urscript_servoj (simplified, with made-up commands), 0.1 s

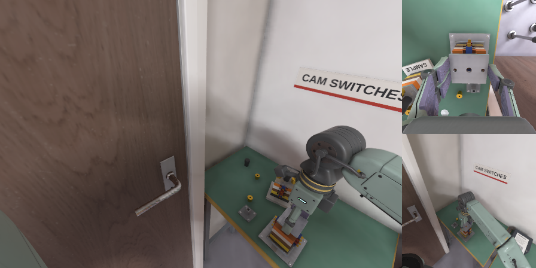R joints 72 102 -70 129 -69 97 -12, 572 -30 115, 1 0 -100, -95 30 -1, 64. Torso joints 618. Base. Camera 231 48 548, 70 46 -55, 54 -84 0
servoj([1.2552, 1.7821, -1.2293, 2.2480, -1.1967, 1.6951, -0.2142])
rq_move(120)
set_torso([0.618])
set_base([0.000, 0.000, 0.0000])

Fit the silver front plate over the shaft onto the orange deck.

servoj([1.2558, 1.7770, -1.2389, 2.2534, -1.2061, 1.6894, -0.2128])
rq_move(135)
set_base([0.000, 0.000, -0.0001])
